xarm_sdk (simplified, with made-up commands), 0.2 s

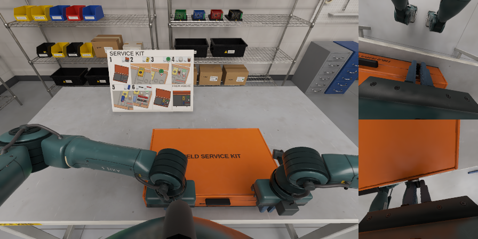R 276 -240 69, 0 -2 -100, 1 -100 2, 11. L 274 20 70, 0 1 -100, 0 100 1, 11. Base. Head 0 43. Camera 112 0 556, 73 0 -68, 0 -100 0
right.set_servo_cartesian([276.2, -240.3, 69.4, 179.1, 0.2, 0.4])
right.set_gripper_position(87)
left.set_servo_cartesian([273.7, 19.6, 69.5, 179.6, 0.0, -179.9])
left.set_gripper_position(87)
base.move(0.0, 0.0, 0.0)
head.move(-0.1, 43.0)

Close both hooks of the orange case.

right.set_servo_cartesian([275.2, -235.5, 69.4, 180.1, 0.2, 0.9])
right.set_gripper_position(234)
left.set_servo_cartesian([273.7, 15.1, 69.8, 180.6, 0.0, -179.9])
left.set_gripper_position(234)
base.move(0.1, -0.1, 0.0)
